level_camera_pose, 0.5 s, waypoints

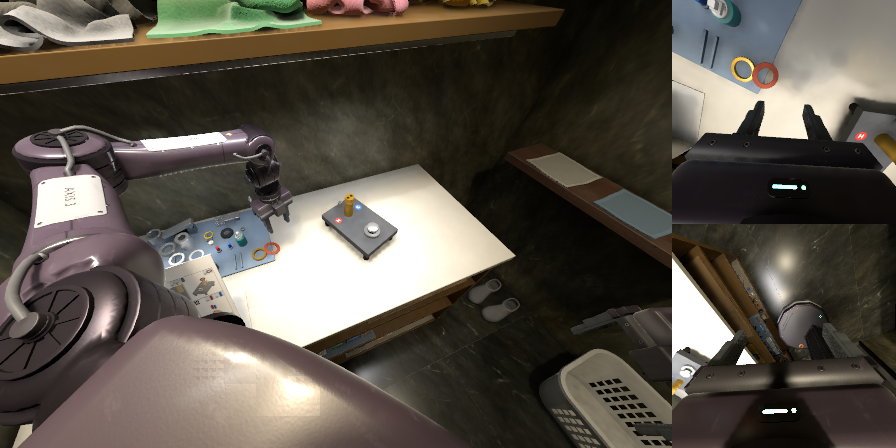R 408 395 43, 0 100 0, 3 0 -100, 110. L -189 559 470, -1 100 0, 70 1 71, 55. Base. Camera 689, 0 77 64, 100 0 0
R602599261500600500503500400110 L453640368499600500570501571055 B500500500

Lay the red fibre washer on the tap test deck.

R602599261500600500504500400110 L450644367500600500570501571071
